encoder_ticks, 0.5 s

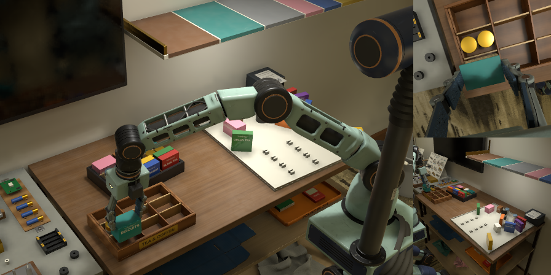R joints -53 52 13 60 -21 66 69, 404 555 118, 18 0 -98, 1 -100 0, 70. Torso joints 251. Base. Camera -628 1072 1163, 66 -50 -56, -59 -81 3
1445,2637,2200,2726,1806,2794,2832,70,251,0,0,2048

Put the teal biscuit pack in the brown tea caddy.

1441,2652,2193,2750,1798,2758,2838,67,251,0,0,2048
